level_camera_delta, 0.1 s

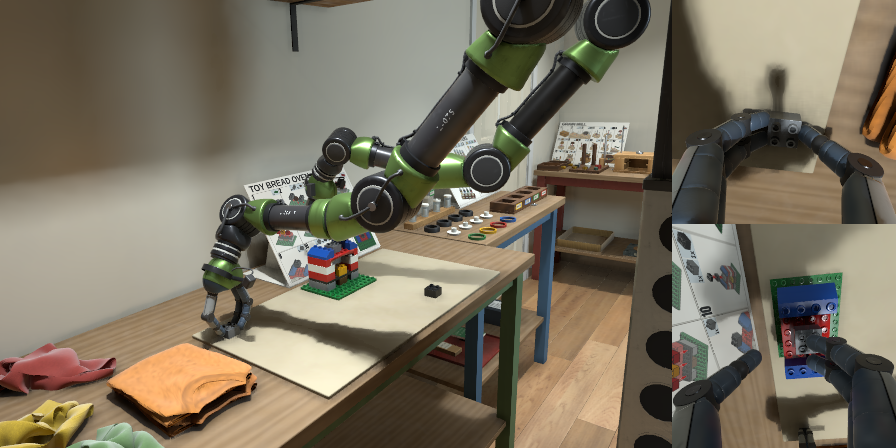R -49 367 1305, 0 100 0, 77 0 -64, 45, tips 0 -32 145, 12 30 146, -12 30 147. L -249 485 1014, 2 100 1, -62 2 -78, 27, tips 0 22 145, 12 -22 146, -12 -22 146. Base. Camera 1317, -1 26 97, 100 4 0

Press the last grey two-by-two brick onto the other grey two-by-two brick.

R502499499500500500501t500500500i500500500m500500500 L500498500500500500484t500485494i500513496m500511496 B500500500
